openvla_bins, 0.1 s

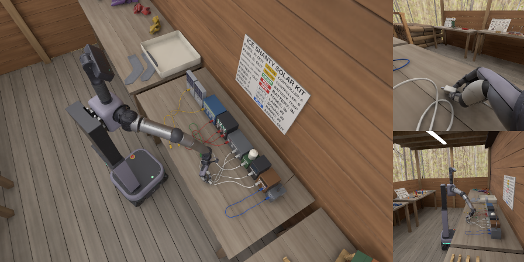R 82 337 1575, 45 82 35, -76 56 -34, 2, tips 11 28 104, 14 48 105, 6 37 58, -8 34 52. Base. Camera 2340, 1 -52 -86

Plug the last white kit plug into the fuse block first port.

128 121 113 114 134 112 0 128 128 128 128 128 128 128 128 127 128 128 128 128 128 128
